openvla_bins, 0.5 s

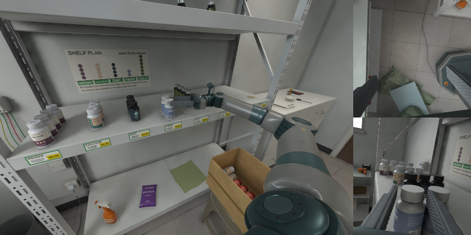R -26 -84 679, -99 4 -10, -10 -46 88, 55. L -710 48 -90, 0 89 46, 76 -30 57, 128. Base. Head -40 28. Camera 1106, 0 -89 -46

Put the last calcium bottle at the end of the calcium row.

196 132 126 102 138 140 109 128 128 128 128 128 128 255 128 128 128 128 128
